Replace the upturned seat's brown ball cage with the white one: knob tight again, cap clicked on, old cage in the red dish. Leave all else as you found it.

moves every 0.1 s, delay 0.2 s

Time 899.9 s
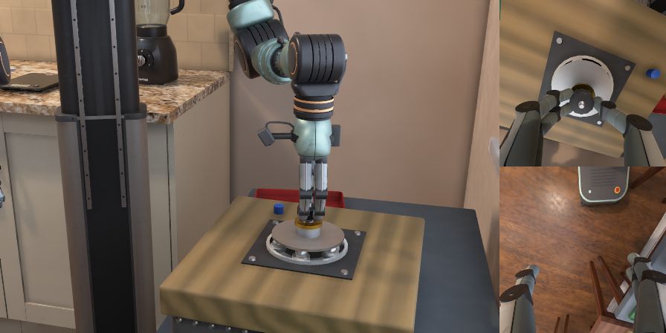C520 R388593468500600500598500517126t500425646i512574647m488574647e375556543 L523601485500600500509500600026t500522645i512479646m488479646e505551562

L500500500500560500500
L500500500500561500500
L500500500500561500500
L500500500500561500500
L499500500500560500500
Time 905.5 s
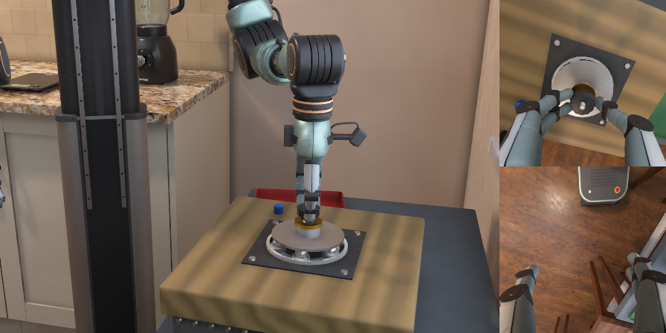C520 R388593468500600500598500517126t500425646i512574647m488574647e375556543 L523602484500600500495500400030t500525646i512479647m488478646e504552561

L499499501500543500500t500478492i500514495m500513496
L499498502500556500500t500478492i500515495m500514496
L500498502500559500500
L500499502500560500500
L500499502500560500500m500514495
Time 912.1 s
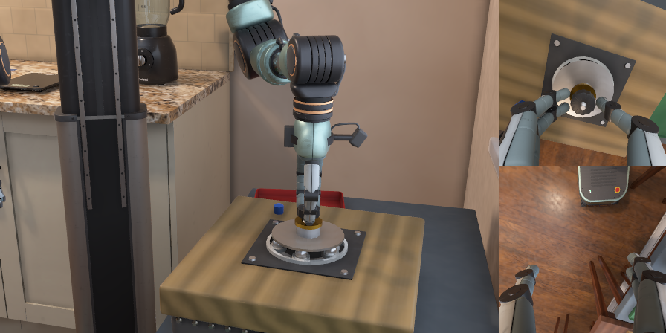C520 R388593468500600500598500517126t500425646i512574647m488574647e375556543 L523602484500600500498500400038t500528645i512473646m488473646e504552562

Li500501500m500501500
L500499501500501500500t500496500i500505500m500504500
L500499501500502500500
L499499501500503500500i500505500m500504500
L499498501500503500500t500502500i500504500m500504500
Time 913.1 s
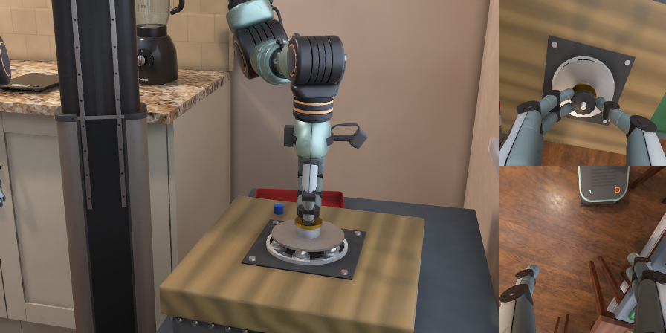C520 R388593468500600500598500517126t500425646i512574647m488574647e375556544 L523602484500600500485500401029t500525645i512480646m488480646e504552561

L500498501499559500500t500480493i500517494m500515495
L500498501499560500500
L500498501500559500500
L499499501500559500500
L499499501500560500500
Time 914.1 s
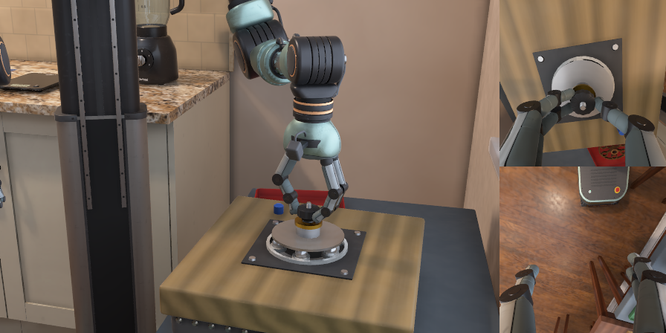C520 R388593468500600500598500517126t500425646i512574647m488574647e375556544 L523602484500600500417500556026t500524645i512481646m488481646e504552561

L499499501500560500500
L500498501500559500500
L500498501500559500500
L500499501500558500500
L500499501500559500500
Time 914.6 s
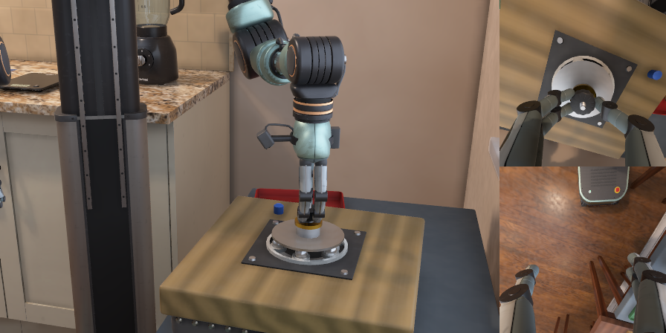C520 R388593468500600500598500517126t500425646i512574647m488574647e375556544 L523602484500600500507500600026t500524645i512481646m488480646e504552561

L500498501500559500500
L500498501500559500500
L500499501500558500500
L500499501500558500500
L500498501500559500500
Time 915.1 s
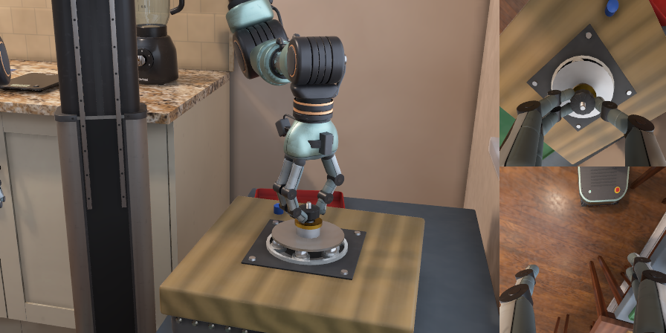C520 R388593468500600500598500517126t500425646i512574647m488574647e375556544 L523602484500600500590500543026t500523645i512480646m488480646e504551561

L500498501500560500500
L500499501500560500500
L500499501500559500500
L499498501500558500500
L499499501500549500500
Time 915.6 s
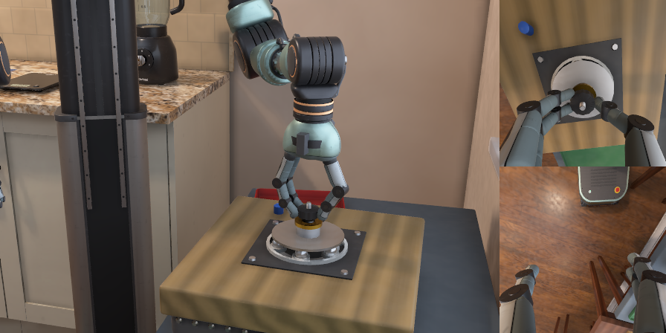C520 R388593468500600500598500517126t500425646i512574647m488574647e375556543 L523602484500600501583500444026t500523645i512480646m488480646e504551561

L500499501500528500500
hold
hold
L500498501500498500500t500484494i500513496m500512496
L500498501499497500500t500494498i500505499m500505499
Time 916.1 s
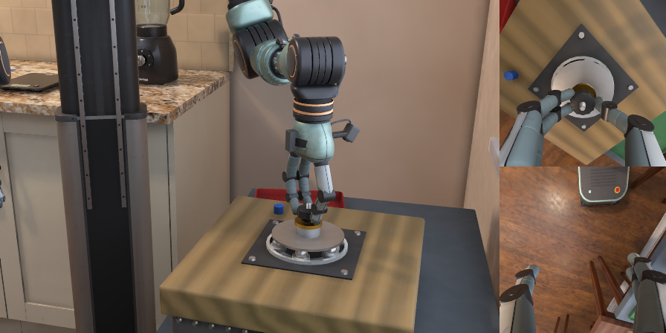C520 R388593468500600500598500517126t500425646i512574647m488574647e375556543 L523602484500600501541501409026t500523645i512480646m488480646e504551561

L500499501499493500500t500501500i500499500m500499500
L499499501500486500500t500502500i500498500m500498500
L499499501500468500500t500503500i500497500m500497500
L499499501500451500500
L499499501500442500500t500502500
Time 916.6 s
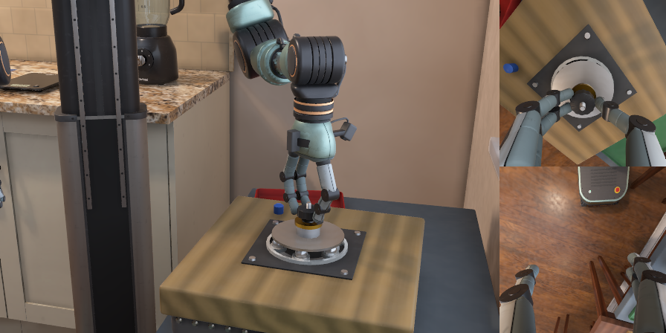C520 R388593468500600500598500517126t500425646i512574647m488574647e375556543 L523602484500600500554500416031t500526645i512478647m488478646e505551561

L499499501500442500500t500500499
L499499501500442500500t500499500i500497500m500498500
L499499501500441500500t500500501
L499499501500441500500m500498500
L499498501500440500500
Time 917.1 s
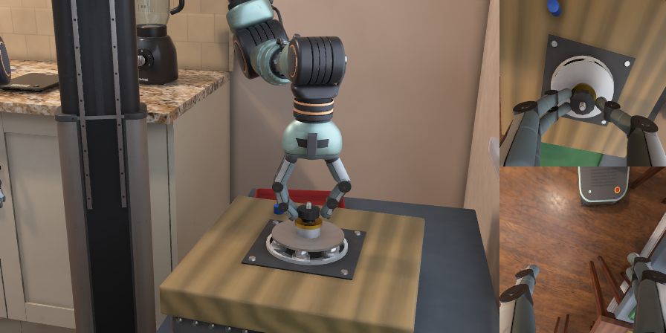C520 R388593468500600500598500517126t500425646i512574647m488574647e375556543 L523602484500600500600500501035t500527645i512475647m488475646e504551561

L499498501500440500500i500499500m500499500
L500499501500441500500
L500499501500441500500
L500499501500441500500
L499499501500440500500
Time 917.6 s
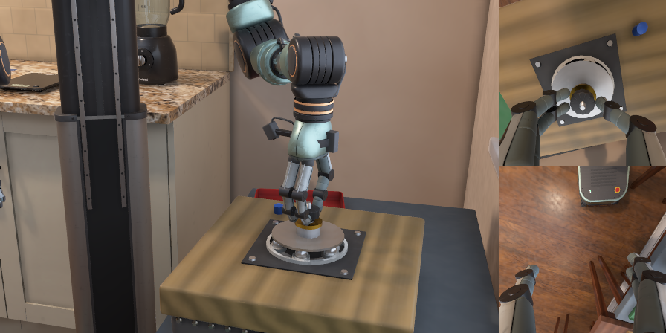C520 R388593468500600500598500517126t500425646i512574647m488574647e375556543 L523602484500600500549500587037t500528646i512473647m488474646e505551561

L499499501500440500500
L499499501500441500500
L499499501500440500500
L499499501500440500500
L499499501500441499500
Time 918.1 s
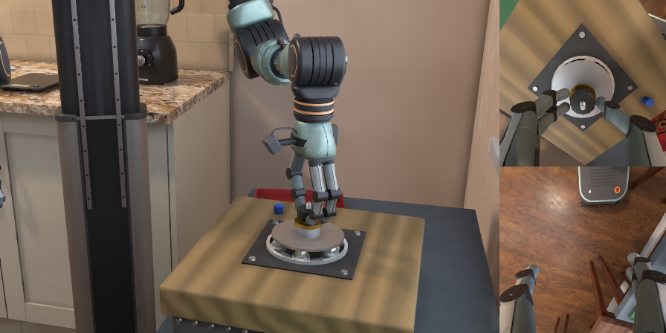C520 R388593468500600500598500517126t500425646i512574647m488574647e375556543 L523602484499600500448500586037t500528646i512473647m488474646e505551561

L499498501500440499500
L499498501500440500500
L500499501499440500500
L500499501500440500500
L499499501500440500500
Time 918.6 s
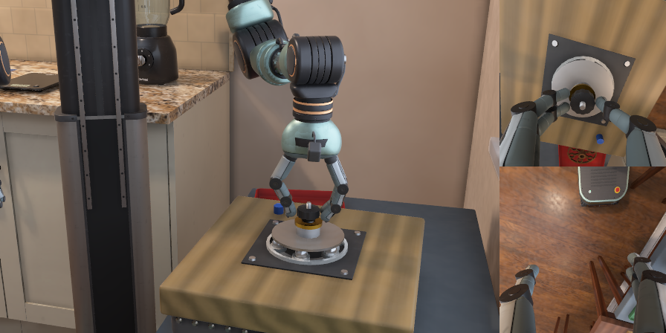C520 R388593468500600500598500517126t500425646i512574647m488574647e375556543 L523602484500600500400500498037t500528646i512473647m488473646e504552561

L499499501500441500500
L499499501500441499500
L499499501500440500500
L499499501500441500500
L500499501500457500500
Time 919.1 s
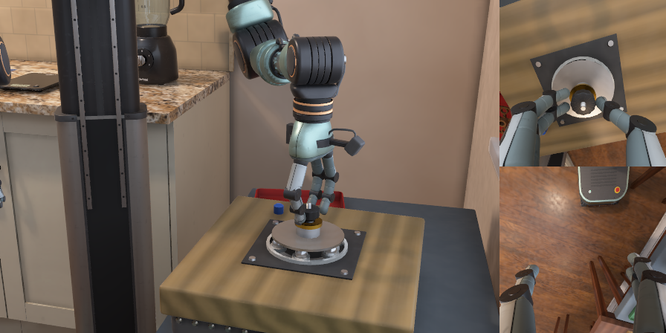C520 R388593468500600500598500517126t500425646i512574647m488574647e375556543 L523602484500600500452500412037t500528646i512473647m488473646e504552562

L500498501500481500500
L499498501500495500500
hold
L499499501t500498500i500502500m500501500
Lt500494500i500505500m500505500
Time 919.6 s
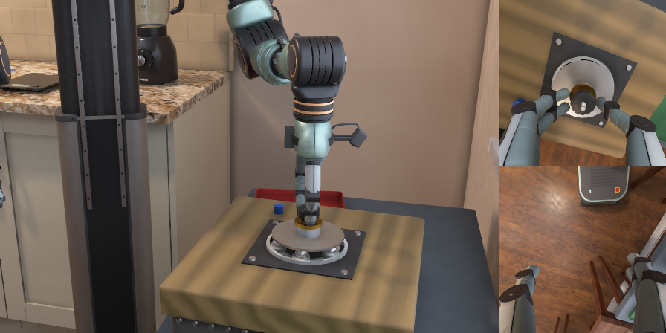C520 R388593468500600500598500517126t500425646i512574647m488574647e375556543 L523602484500600500499500400037t500528646i512473647m488473646e504551561

L500499501500502500500i500505500
L500499501500503500500t500500499i500505500m500505500
L499499501500503500500t500498499i500501500m500501500
L499499502500506499500t500490497i500505498m500504498
L499499501500511499500t500482494i500511496m500510496
L499499501500526500500t500477491i500515494m500515495
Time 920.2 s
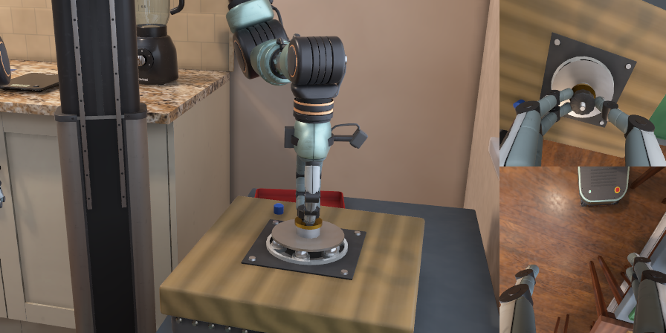C520 R388593468500600500598500517126t500425646i512574647m488574647e375556543 L523602484500600501496501400030t500525645i512478647m488478647e504551561

L499499502500544500500
L500498502500555500500i500515495
L500498502500559500500
L500498502500559500500
L500498502500559500500
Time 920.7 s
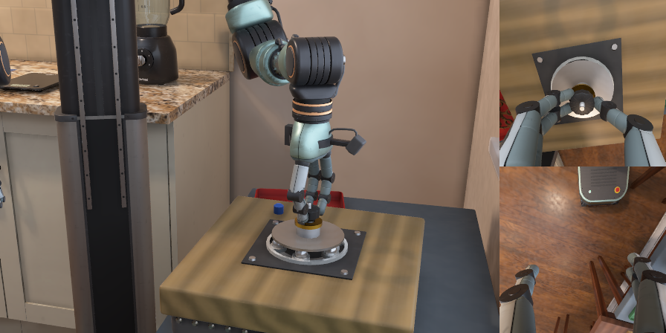C520 R388593468500600500598500517126t500425646i512574647m488574647e375556544 L523602484501600500443500418026t500523645i512480646m488479646e504552561

L500499502500559500500
L500499502500558500500
L500498501500559500500
L500498501500560500500
L501499501500559500500
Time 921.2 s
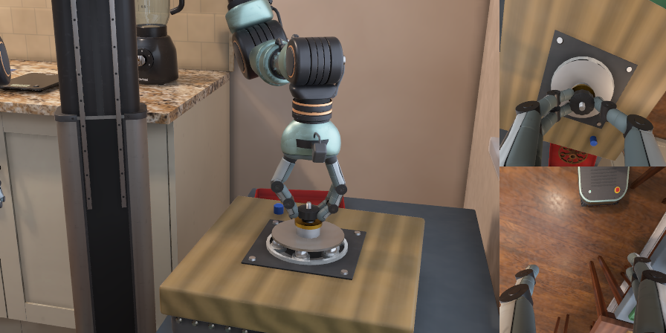C520 R388593468500600500598500517126t500425646i512574647m488574647e375556544 L523602484500600500400500507026t500523645i512480646m488479646e504552562

L501499501500559500500
L500498501500559500500
L500498501500559500500
L500499500500558500500
L500498500500559500500
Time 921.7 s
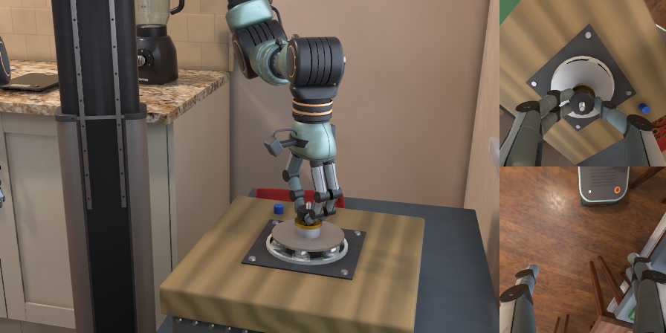C520 R388593468500600500598500517126t500425646i512574647m488574647e375556544 L523602484500600500457500590026t500522645i512480646m488479646e504552562

L500498500500559500500
L500499500500560500500
L500498500500560500500
L499498500500559500500
L499499500500558500500
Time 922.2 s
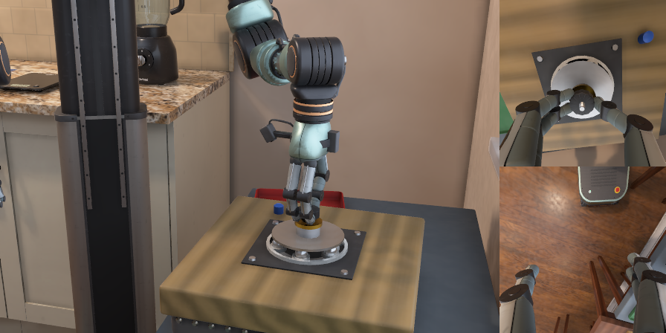C520 R388593468500600500598500517126t500425646i512574647m488574647e375556543 L523602484500600500556500583026t500523645i512480646m488479646e504552561

L499499500500560500500
L499498501500559500500
L499498501500559500500
L499499501500559500500
L499499501500559500500
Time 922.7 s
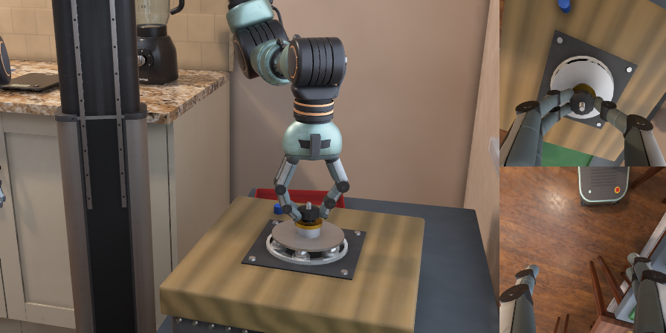C520 R388593468500600500598500517126t500425646i512574647m488574647e375556543 L523602484500600500600500493026t500522645i512480646m488479646e504551561

L499498501500560500500
L499498501500548500500
L499499501500527500500
hold
L499498502
